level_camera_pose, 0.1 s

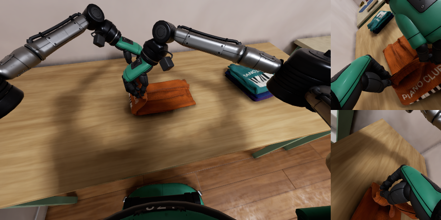R -97 339 318, 0 100 -1, -98 0 -22, 0, tips 15 37 124, 21 51 126, 8 52 126, -13 47 121, -27 49 109. L -121 338 467, 1 100 0, -98 1 -21, 0, tips 14 -39 125, 22 -51 126, 3 -50 126, -13 -47 122, -28 -49 109. Base. Camera 460, 1 81 59, 100 -1 0
R476585330500600499402500478000t500500500i500500500m500500500r500500500l500500500 L470584367501600500402501479000t500500500i500500500m500500500r500500500l500500500 B500500500

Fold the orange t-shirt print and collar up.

Rt506545473i497473486m496487493l500501500 Lt508453471i496528485m502514492r500499500l500499500 B508448501
